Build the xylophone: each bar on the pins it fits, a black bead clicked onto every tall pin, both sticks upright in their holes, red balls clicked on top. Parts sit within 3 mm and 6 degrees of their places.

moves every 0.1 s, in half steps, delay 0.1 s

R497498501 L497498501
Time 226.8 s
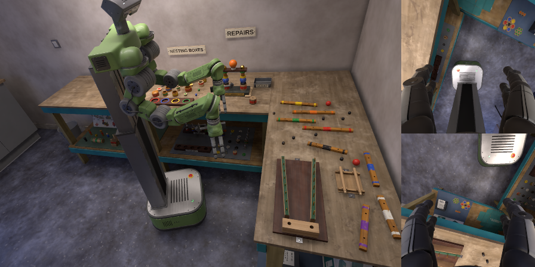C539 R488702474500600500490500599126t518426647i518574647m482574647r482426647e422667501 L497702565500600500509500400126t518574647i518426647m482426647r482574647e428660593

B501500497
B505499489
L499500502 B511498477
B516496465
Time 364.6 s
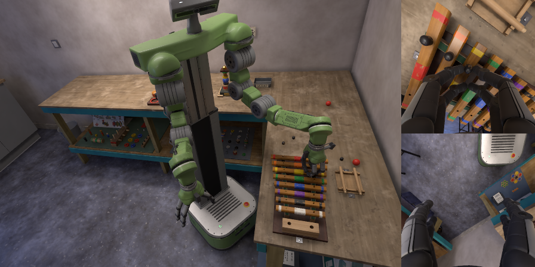C539 R463703386500600500579500561126t518426647i518574647m482574647r482426647e451668456 L590720434500600500524500403014t518515647i518485647m482492645r482508645e549669498

Lt500505500i500495500m500493501r500508501
Lm500492501r500509501
Li500498500m500492502
Li500499500m500495501r500505501
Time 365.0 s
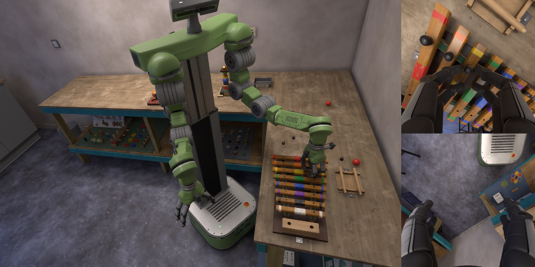C539 R463703386500600500579500561126t518426647i518574647m482574647r482426647e451668456 L590720434500600500524500403023t518520647i518480647m482485645r482516645e549669498

L498492504
L500468504m500498500
L507452517500496500500
L524458549499488502500
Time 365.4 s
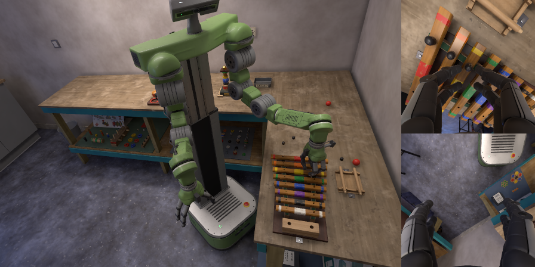C539 R463703386500600500579500561126t518426647i518574647m482574647r482426647e451668456 L591715434500600500524500403024t518520647i518480647m482481646r482519646e549667498

L539478580499482502500t500500499
L548494593500478500500
L549508596502478501500
L549514596502478501500
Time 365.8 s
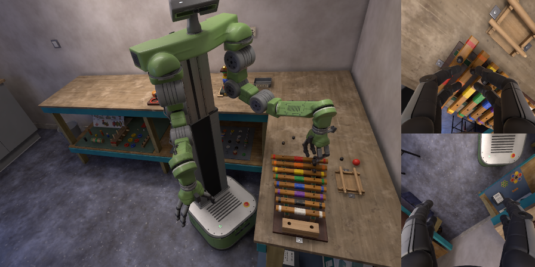C539 R463703386500600500579500561126t518426647i518574647m482574647r482426647e451668456 L599712450500600499537499407024t518520646i518480647m482480646r482519646e549666506

L548516593501478498500
L548516593501478498500
L547516595503478499500
L547514595502478501500
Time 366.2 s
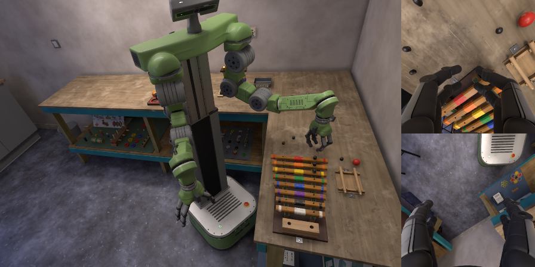C539 R463703386500600500579500561126t518426647i518574647m482574647r482426647e451668456 L610715470500600499552499414024t518520646i518480647m482480646r482519646e549669515

L547514595500478500500
L548514593501478498500
L548516593503478499500
L548514593503478499500
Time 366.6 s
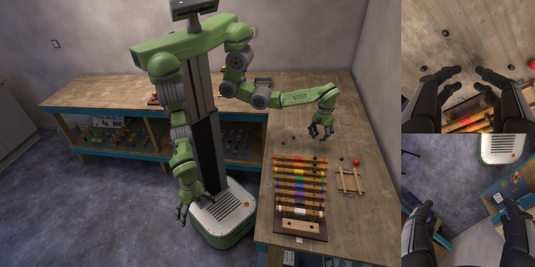C539 R463703386500600500579500561126t518426647i518574647m482574647r482426647e451668456 L620719490500600499565500424024t518520646i518480647m482480646r482519646e551670521

L547514595501478498500
L548514593501478498500
L546514592500478500500
L548514593501478498500
